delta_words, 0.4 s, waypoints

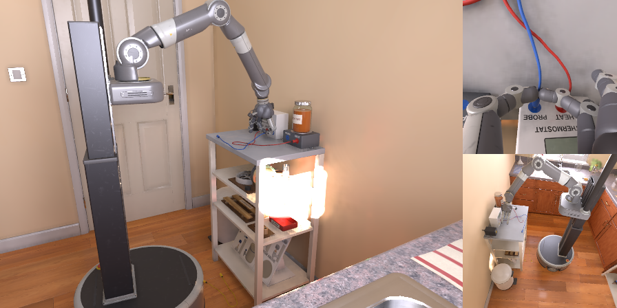R 180 396 1645, 13 97 23, -57 -12 82, 0, tips 0 -14 159, 30 95 176, 0 8 160, -30 94 176. Base. Camera 1292, 0 30 95, 100 1 0

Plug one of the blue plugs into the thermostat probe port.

R right 12 up 3 away 7 tipaway 1 tipright 1t500509494i500499500m500487493r500501500 B500500500
